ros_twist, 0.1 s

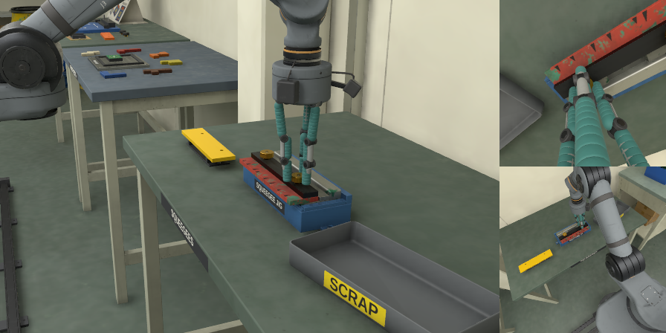R 651 -50 85, 0 -1 -100, -20 98 -1, 26. Base. Camera 181 -938 467, 36 86 -35, 92 -39 0

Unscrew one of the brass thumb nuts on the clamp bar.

twist: {linear: {x: 0.000, y: 0.004, z: -0.001}, angular: {x: 0.00, y: 0.00, z: 0.04}}
gripper: {position: 0.017}
cmd_vel: {linear: {x: 0.000, y: 0.000}, angular: {z: 0.00}}
